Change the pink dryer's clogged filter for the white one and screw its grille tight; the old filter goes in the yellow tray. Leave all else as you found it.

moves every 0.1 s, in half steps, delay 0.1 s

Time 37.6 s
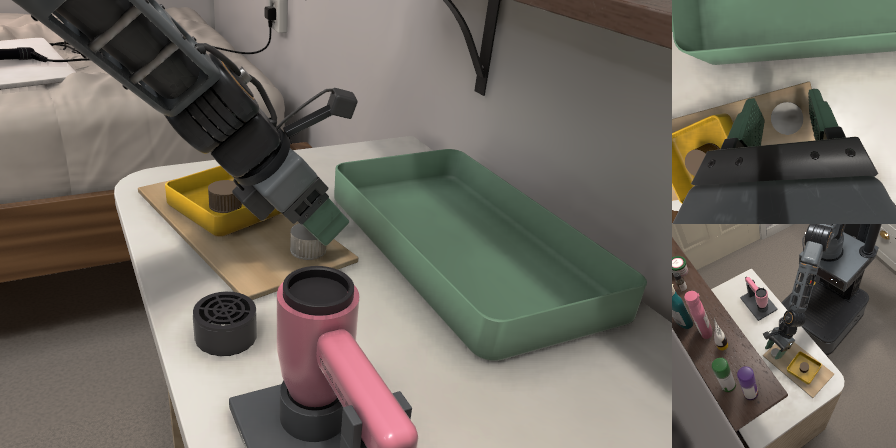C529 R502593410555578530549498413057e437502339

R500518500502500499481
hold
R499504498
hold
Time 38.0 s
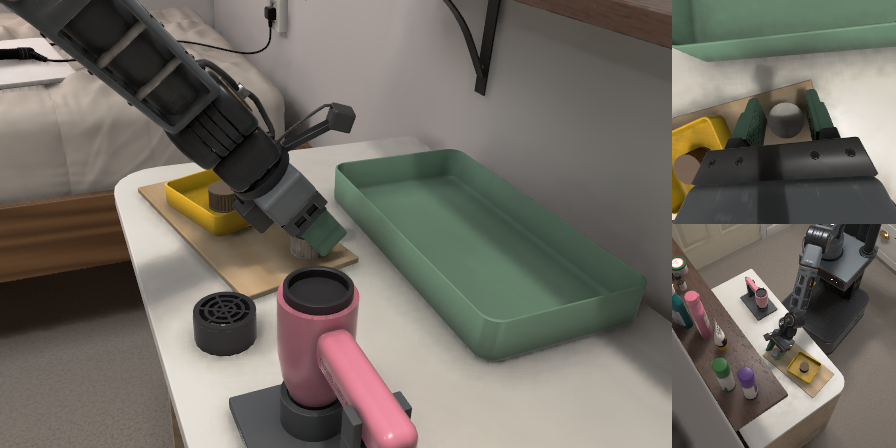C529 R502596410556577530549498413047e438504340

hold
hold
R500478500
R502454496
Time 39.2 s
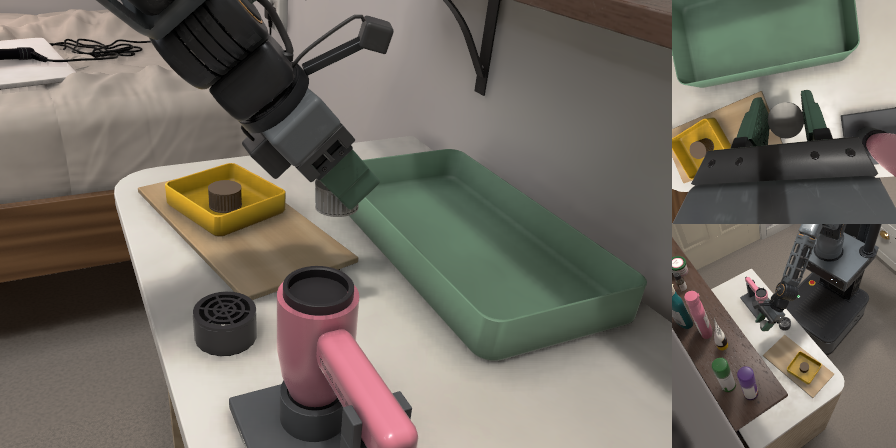C529 R509568384562576521536496407041e434483322

R504450394501516502500
R497456391501516502500
R491464392499514503500
R485474398499514503500
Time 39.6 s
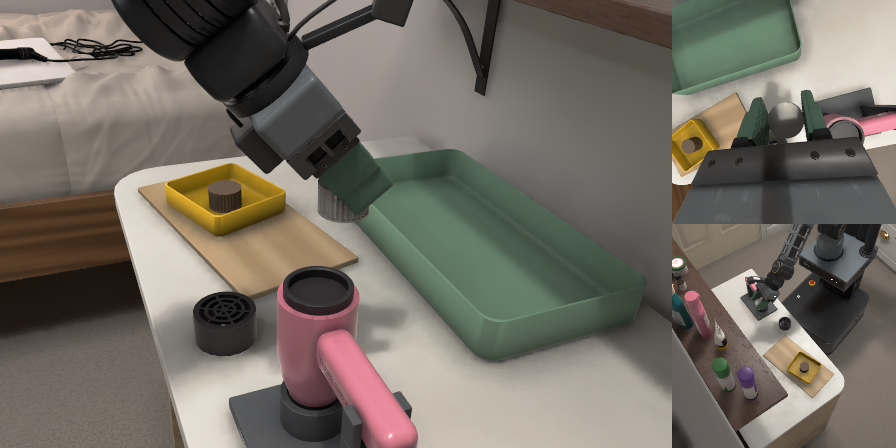C529 R509558362563576515526498404041e428473308

R482490412499512503500
R483504428501510502500
R487520454
R494526475498504501500
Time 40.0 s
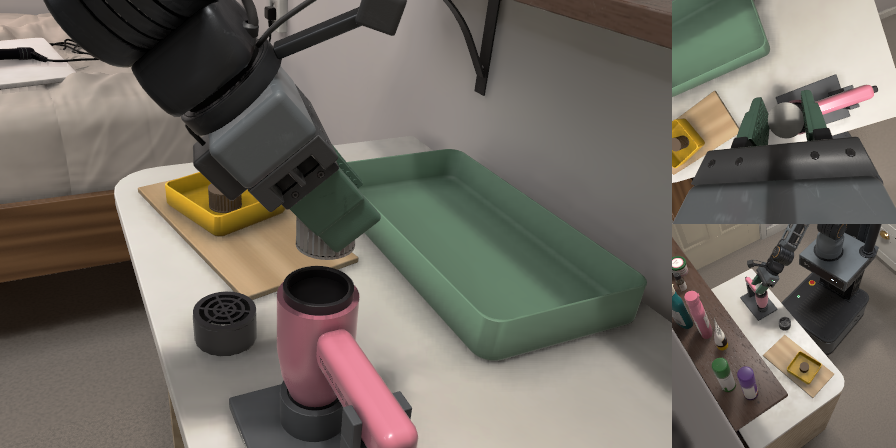C529 R505556345563577511519499402041e421467298

R496520490498502501500
hold
hold
hold
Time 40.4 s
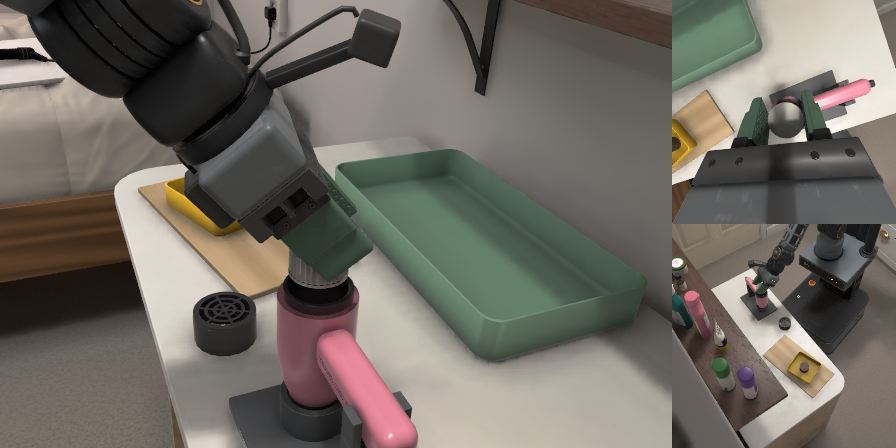C529 R504559343563577510518498402041e421467298

R500510500
R500518500
R500522500
R500518500
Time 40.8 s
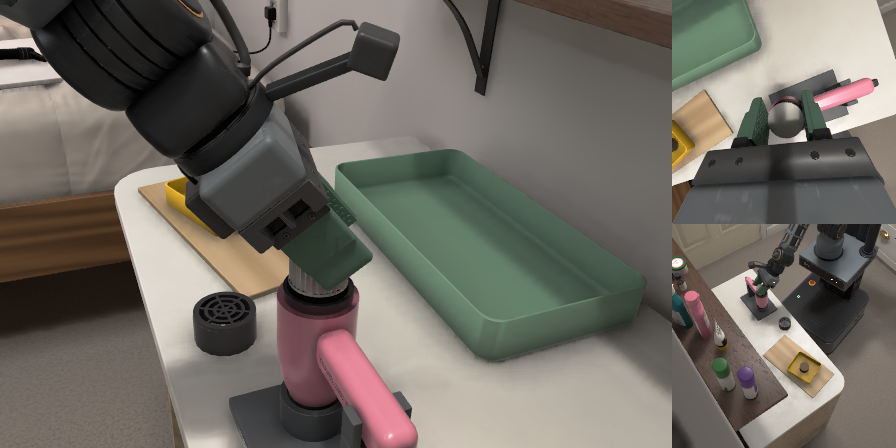C529 R505562343563577510518498402041e422468298

R500514500
R500510500
R500506500
hold
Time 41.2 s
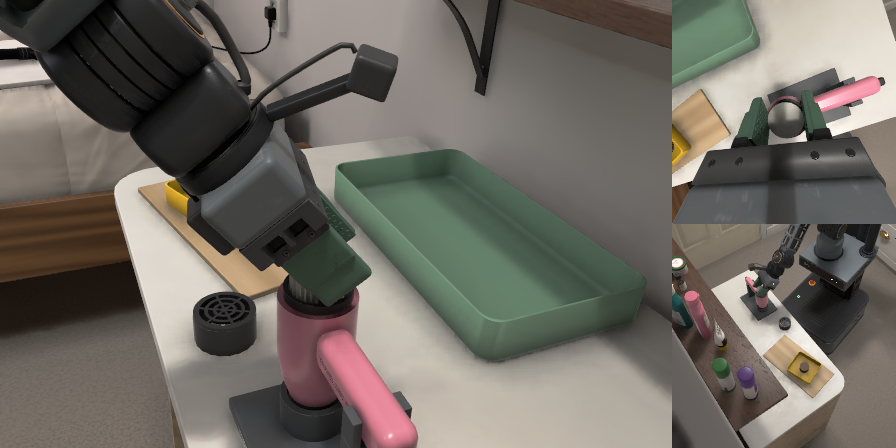C529 R505564343563577510518498402041e424469300

hold
R500500500500500500515
hold
hold
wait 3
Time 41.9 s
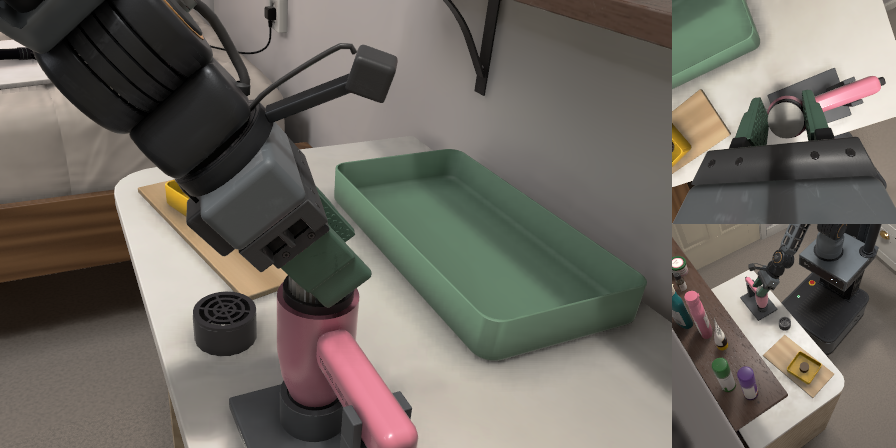C529 R505564343563577510518498402048e424469300

hold
hold
hold
R500478500
R501456502498500501500
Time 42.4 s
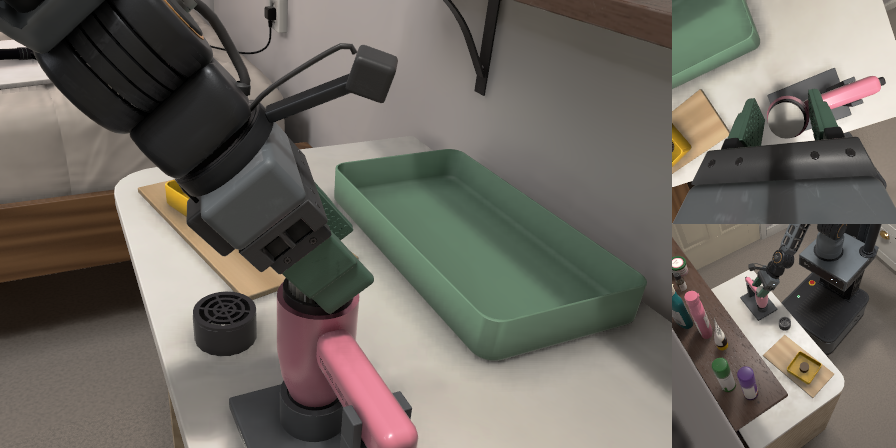C529 R505564343563577510518498402056e424469300

R502444506489500505500
R501452516481500512518
R489472528478496521500
R476494534477492527500
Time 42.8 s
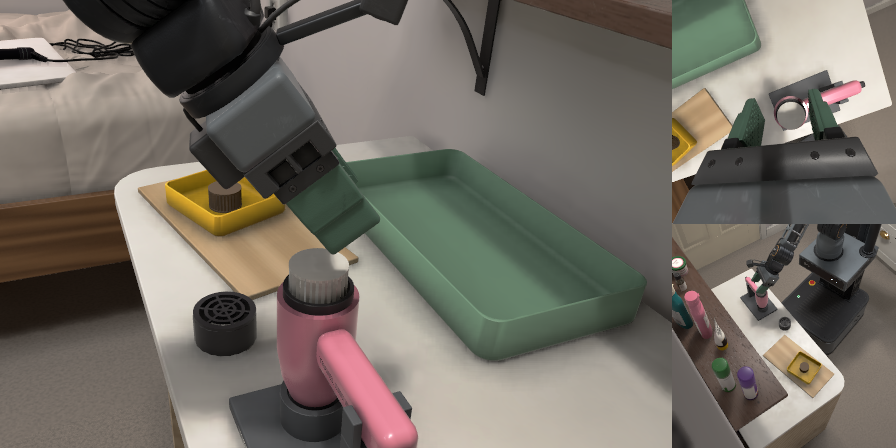C529 R504554345558581503518491402057e420467298

R468508539480488532500
R463514542483486532500
R459518543485484533500
R455524545488482534500
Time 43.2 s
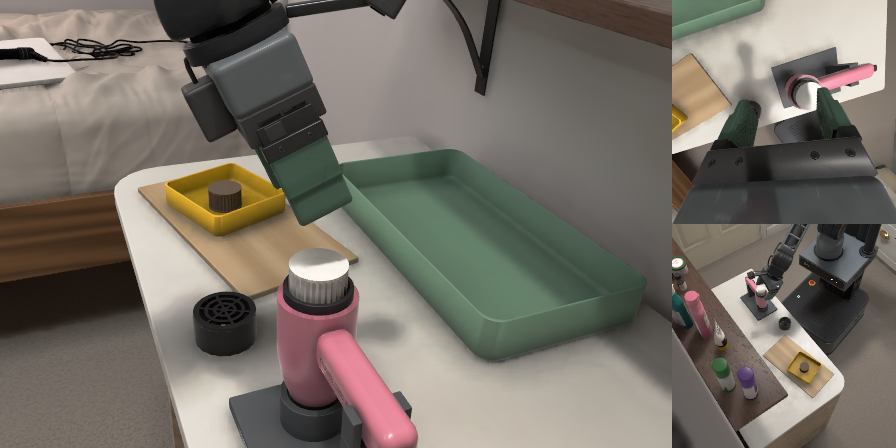C529 R497555354538592495530482406074e424470303

R452532544493480533500
R450540544497480533500
R448554545499478532500
R452568544500478531500
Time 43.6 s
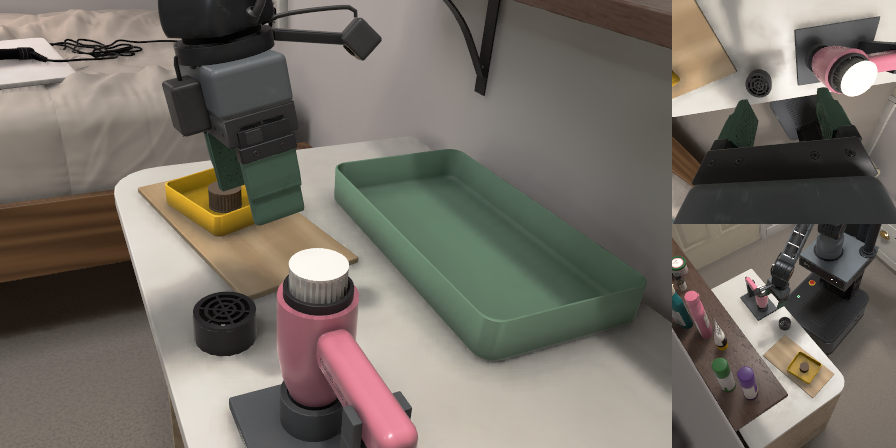C529 R487563363516599494547487413074e427473310

R460586537504480526500
R471594528506486517500
R484590515504494510500
R495578508502498503500
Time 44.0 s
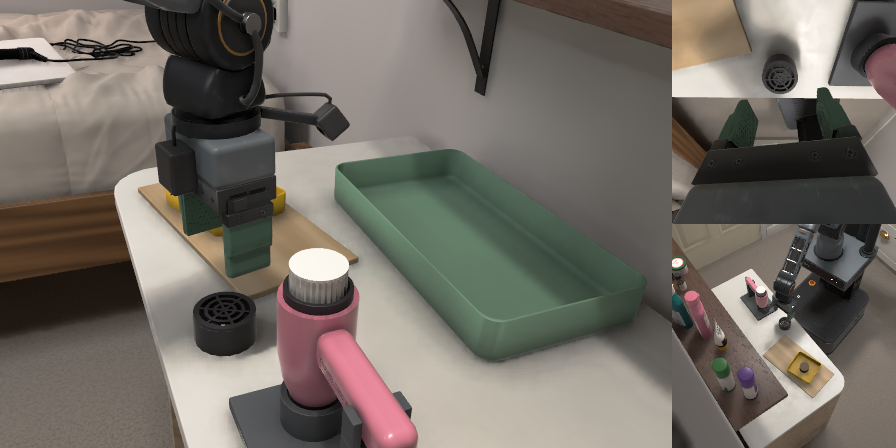C529 R479580370500600497559498419074e433480319

R501558502
R500542500
R499522498
hold
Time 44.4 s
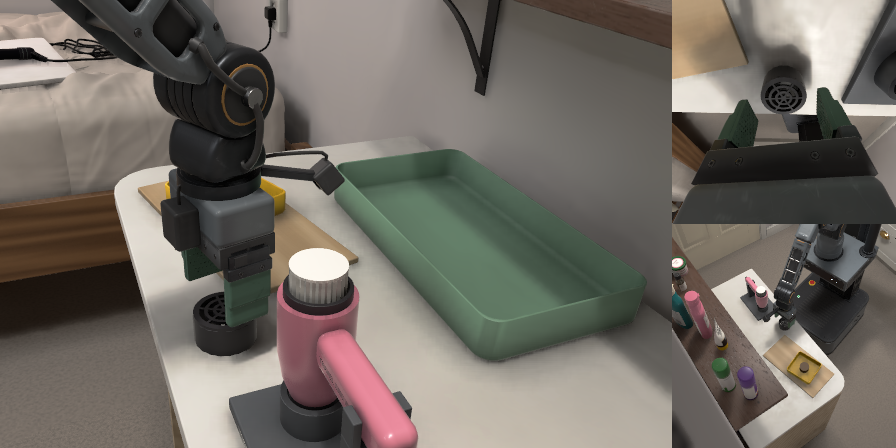C529 R479592371499600498559499419074e437486324

hold
hold
R501516502
R501532502
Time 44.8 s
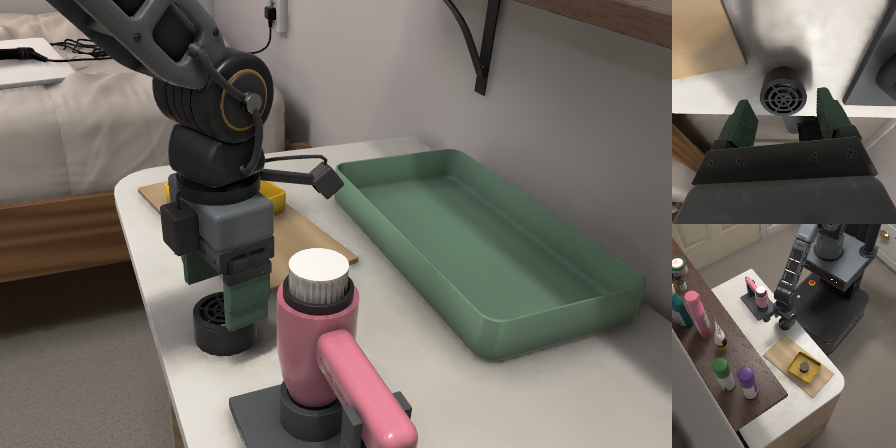C529 R479592371499600498559499419074e437486324

R501540502
R500534500
R500526500
R500518500500500500477
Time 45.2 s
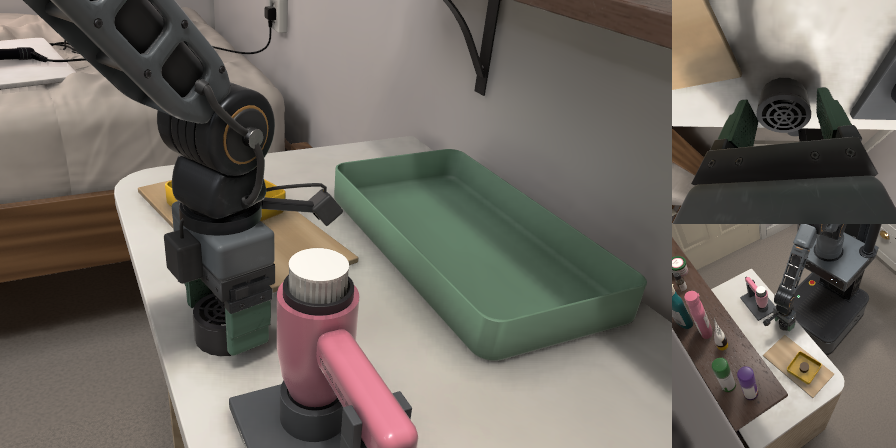C529 R479600371499600498559499419074e439490326

R500512500
hold
hold
hold
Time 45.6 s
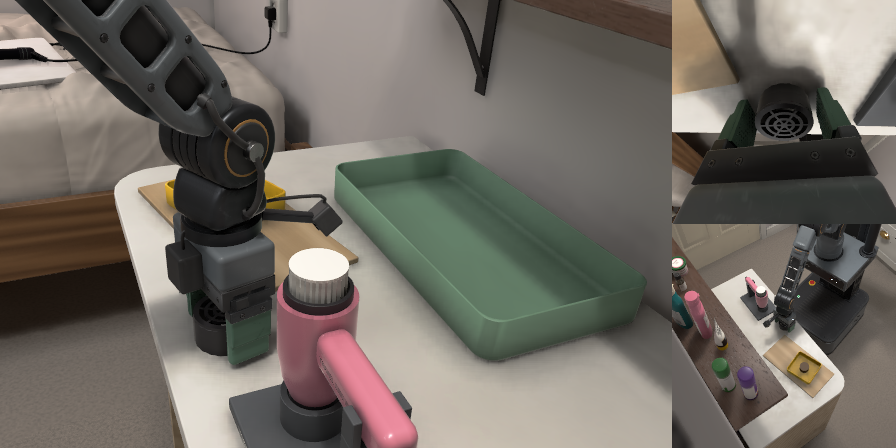C529 R479602371499600498559499419069e440491327

hold
hold
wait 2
R500478500500500500490
R500452500
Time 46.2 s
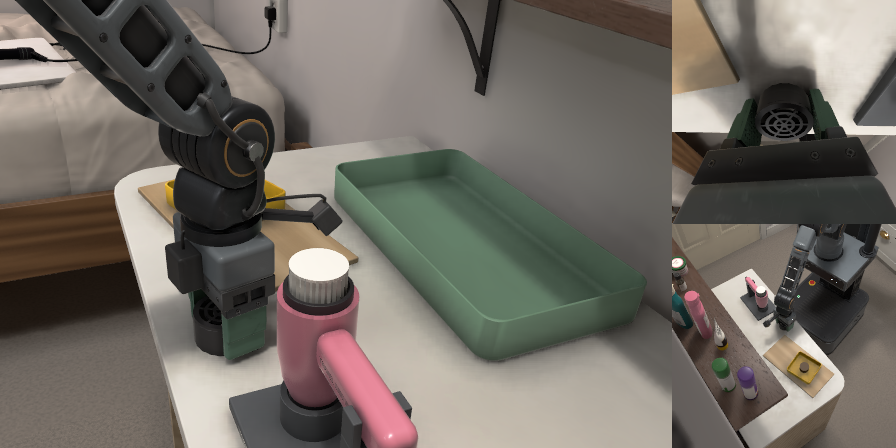C529 R479602371499600498559499419059e440491327

R501422497
R502404496
R506394494501502502500
R511392488501504502500
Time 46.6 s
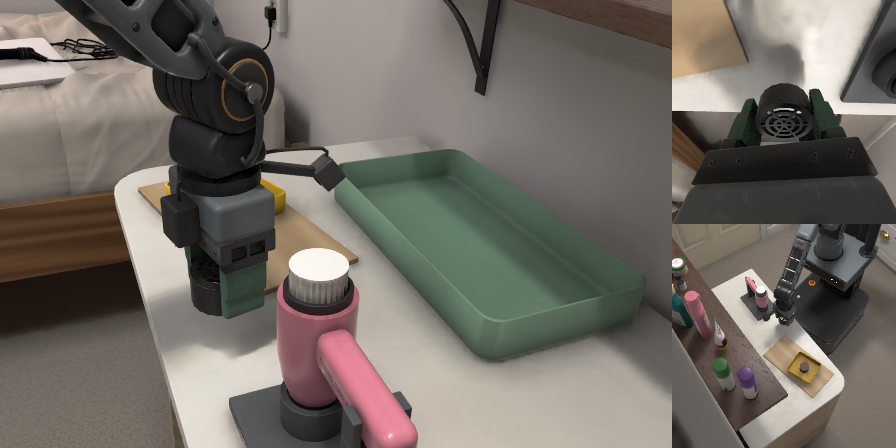C529 R479587370499600498559499419058e436484322

R519392478500508500500
R529398467498510501500
R540416455498514501500
R551436442500518500500
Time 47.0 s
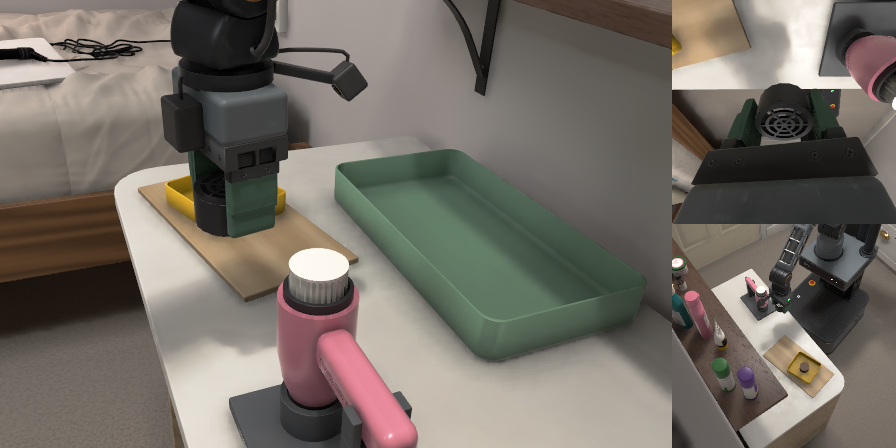C529 R483565366499600498555499416058e431476313

R557460429500522500500
R558478423500524500500
R551496427497522499500
R541508438497518499500
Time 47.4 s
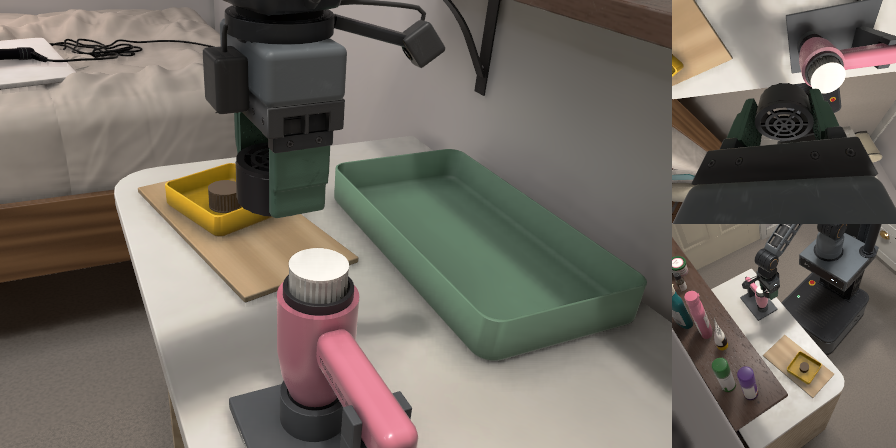C529 R494555353498600499542500409058e432474306

R525520458500512500500
R516526476500506500500
R506516491
R501506497
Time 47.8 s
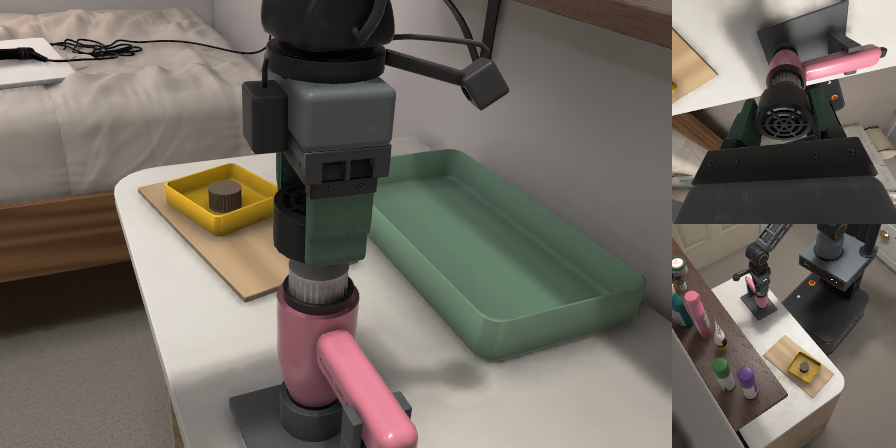C529 R500558343498600499533500406058e435474303

hold
hold
R501514502
R501528502
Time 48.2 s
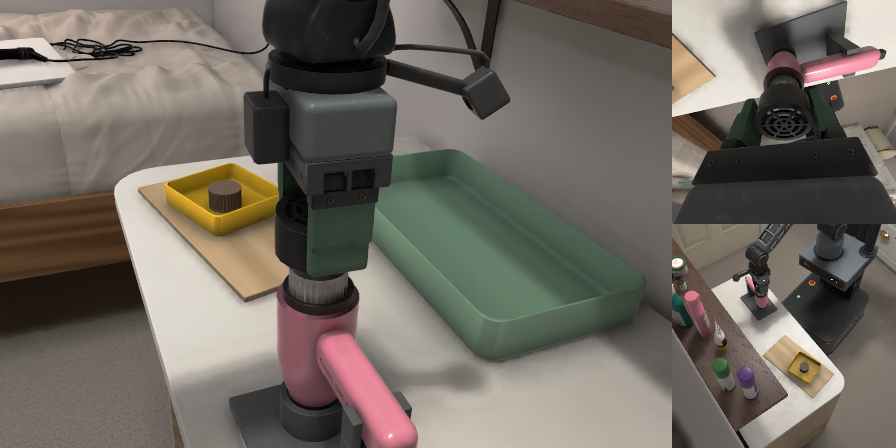C529 R500559343498600498533499406058e435474303

R500534500
R500528500
R500520500
R500514500
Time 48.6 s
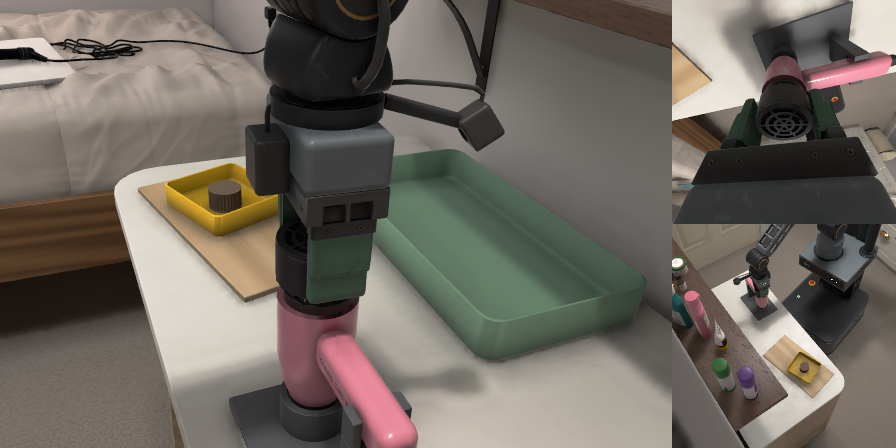C529 R500565343498600498533499406058e437476304

R500508500
R500504500500508500500
R500504500500548500500
R500504500502590499500
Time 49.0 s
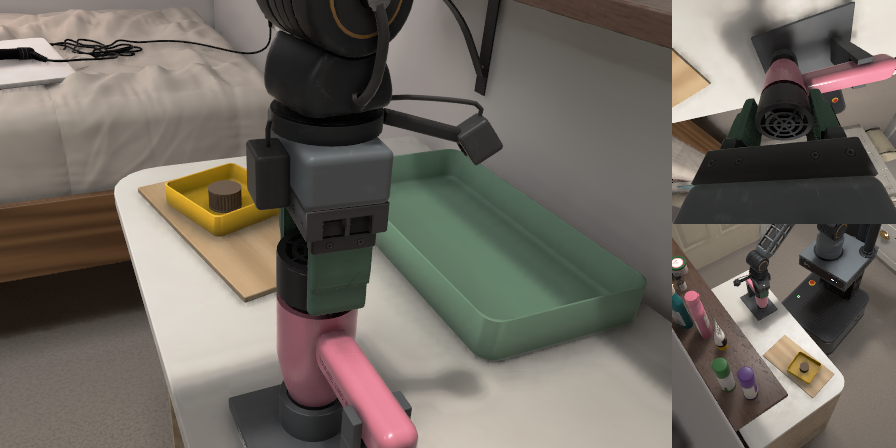C529 R500567343498600498531499405058e438476305

R500504500502610499500
R500504500500616500500
R498504501502616499500
R498504501502616499500
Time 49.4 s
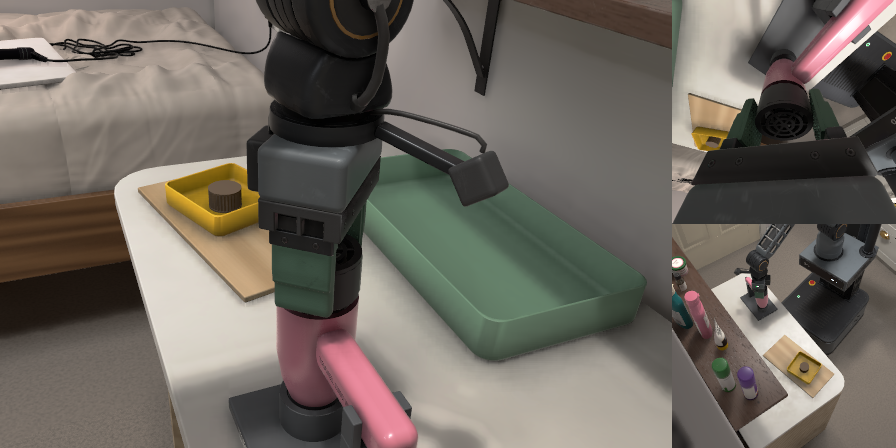C529 R500567343498600498461497408058e438476305

R499504503502618499500
R499502503502616499500
R499502503502616499500
R501502502502616499500
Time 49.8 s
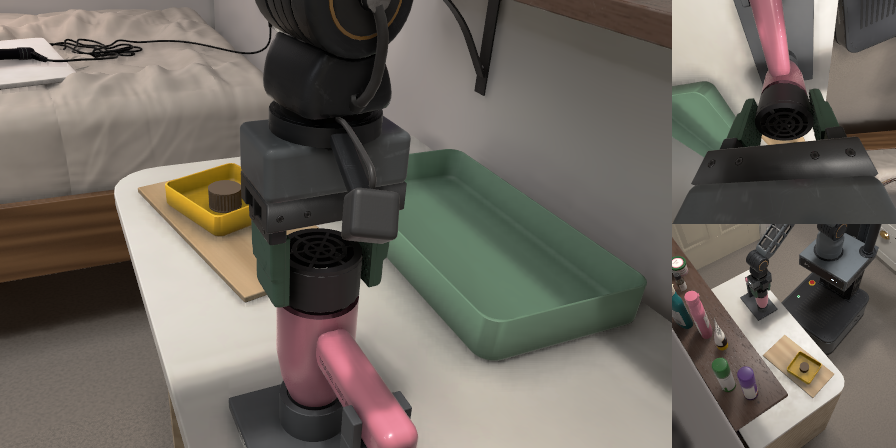C529 R500567342498600498406497467058e438476305

R501502502502618499500
R502502503502616499500
R502502503502616499500
R502502503501616497500
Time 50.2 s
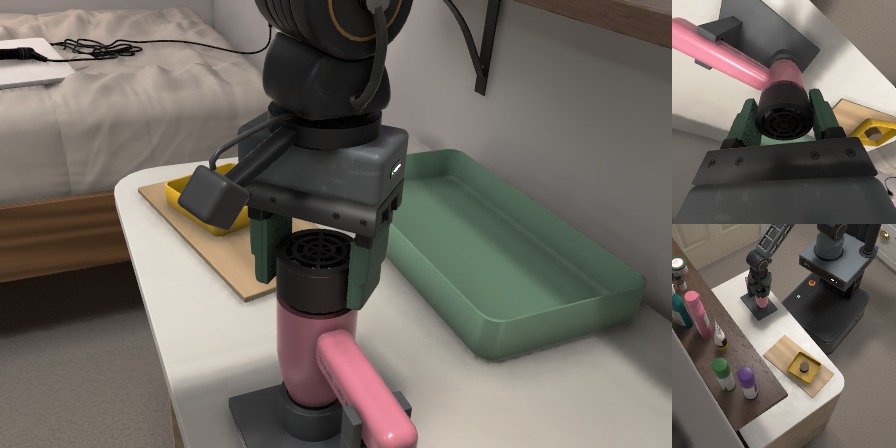C529 R500567342497600498412499548058e438476305

R502502503501618497500
R504502502499618498500
R504502502499616498500
R504502502499616498500
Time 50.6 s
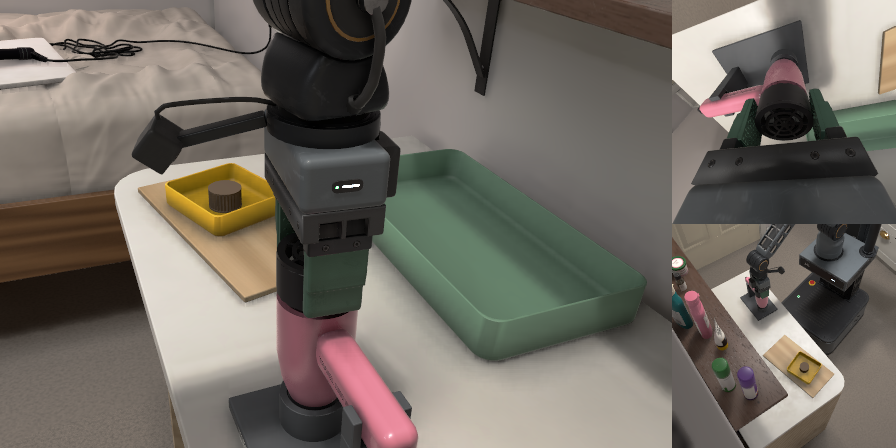C529 R500567343498600499477501597058e438476305

R503502501499616498500
R503502501499616498500
R503502501500616500500
R503502501500616500500
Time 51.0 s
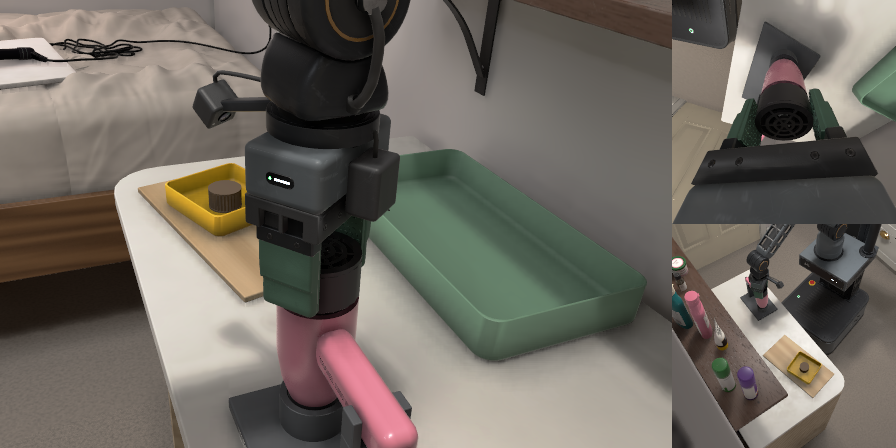C529 R500567343498600499556502583058e438476305

R503502501500616500500
R502502499500618500500
R502502499500616500500
R502502499500608500510
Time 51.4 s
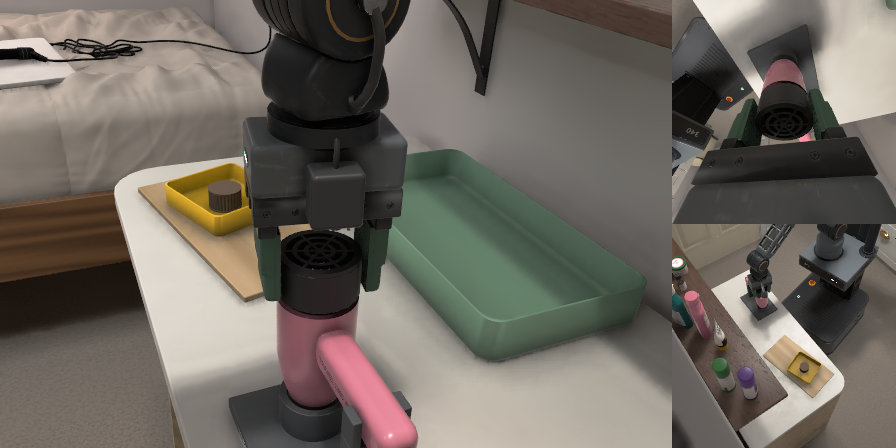C529 R500567343498600499599502513058e438476305

R502502499500576500500
hold
R500502500500468500500
R500500500500414500500
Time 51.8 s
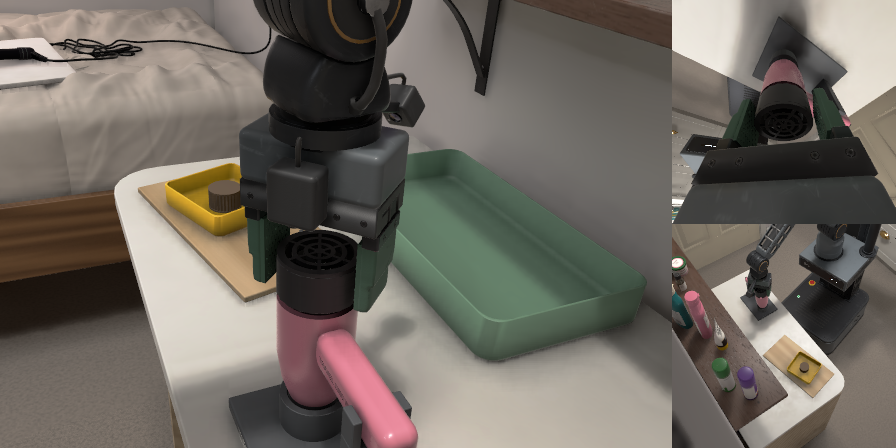C529 R500568343499600498591501460068e438476305

R500500500500388500500
R500498500500386500500
R500498500500386500500
R500500500500384500500
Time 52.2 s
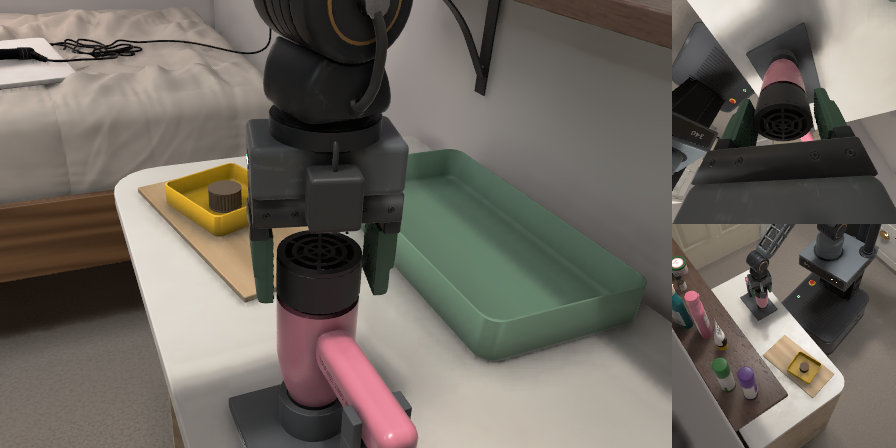C529 R500568343498600499596502528068e438476305

R500500500498384501500
R500500500498384501500
R500500500500386500500
R499500498500386500500
